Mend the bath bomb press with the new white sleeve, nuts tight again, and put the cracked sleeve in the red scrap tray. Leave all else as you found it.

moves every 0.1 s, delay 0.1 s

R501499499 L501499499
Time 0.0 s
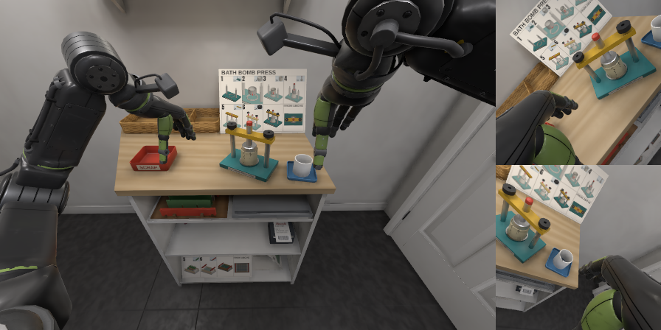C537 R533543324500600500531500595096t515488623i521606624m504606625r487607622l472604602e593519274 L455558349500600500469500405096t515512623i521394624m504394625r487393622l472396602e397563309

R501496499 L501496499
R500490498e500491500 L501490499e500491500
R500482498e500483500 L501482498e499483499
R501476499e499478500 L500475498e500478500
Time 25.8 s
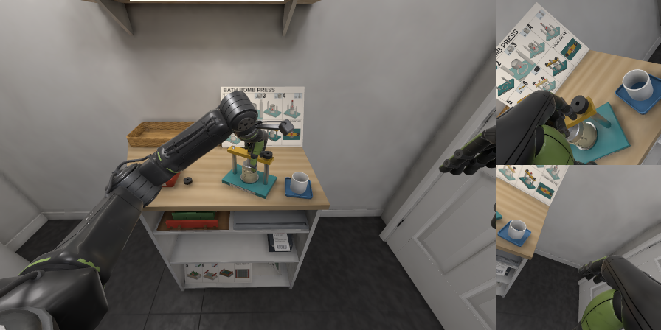C537 R582546298500600500531500595096t515488623i521606624m504606625r487607622l472604602e628533230 L509582365500600501462501407042t515493624i513415625m506457575r490460566l479461560e435572326

L522500510i502500501
L511500520i501496500
L496499521i500496500
L483498518i499494500
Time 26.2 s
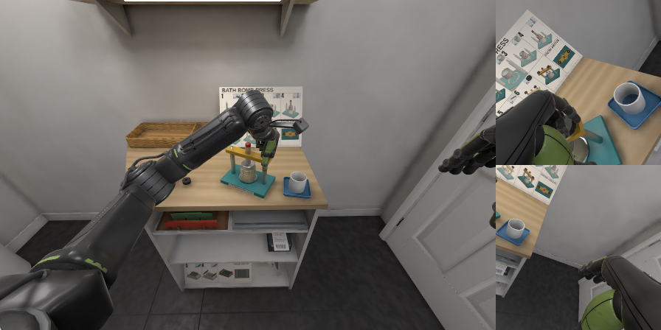C537 R582547298500600500531500595096t515488623i521606624m504606625r487607622l472604602e626533230 L516583370499600500461500408040t515493624i516418625m506457575r490460566l479461560e441571327

L475498508i498495500
L473499495
L480499482i498505500
L492499474i499510501
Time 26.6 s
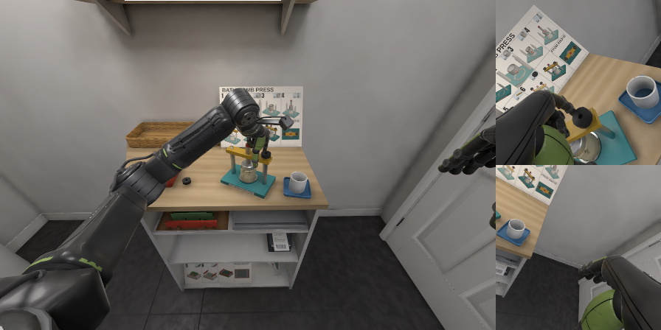C537 R582547298500600500531500595096t515488623i521606624m504606625r487607622l472604602e627533230 L508583372500600501461501408047t515493624i514404624m506457575r490460566l479461560e436571326

L508498475i501512501
L520498481i503512501
L528500494i503507500
L523501509i502500500
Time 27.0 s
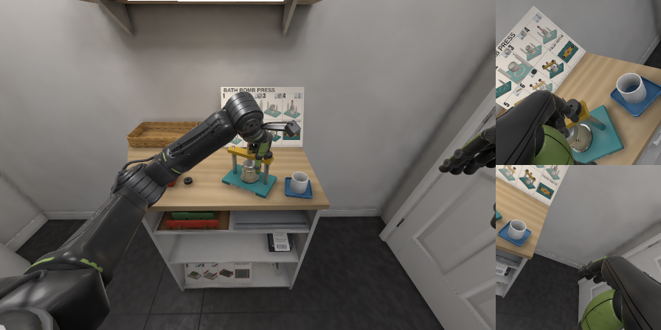C537 R582547298500600500531500595096t515488623i521606624m504606625r487607622l472604602e628533230 L512582364500600501462501408040t515493624i514418625m506457575r490460566l479461560e437572327

L509500519i501497500
L494499522i500496500e498494501
L482498515i499496500
L473498506i498495500
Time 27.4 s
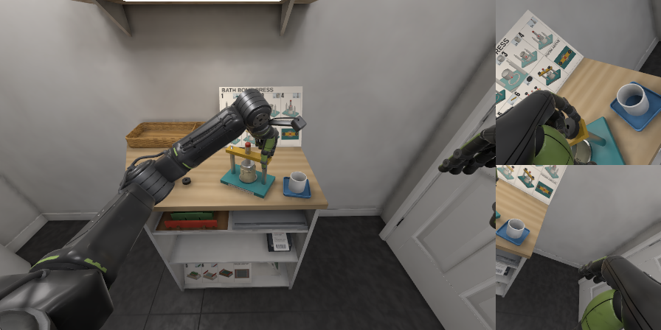C537 R582547298500600500531500595096t515488623i521606624m504606625r487607622l472604602e626533230 L515583372500600500461500408042t515493624i517415625m506457575r490460566l479461560e441570327

L473499493i497501500
L480499481i497507501
L495499474i499511501
L510499475i502513501
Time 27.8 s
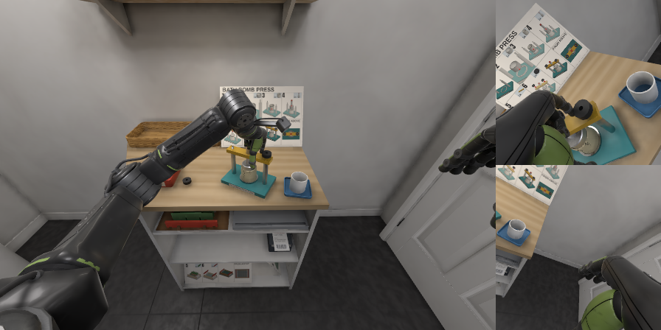C537 R582547297500600500531500595096t515488623i521606624m504606625r487607622l472604602e627533230 L507582369500600501462501407046t515493624i512406624m506457575r490460566l479461560e434571325

L522500485i503511501
L528501496i503505501
L519500511
L507499520i501497500
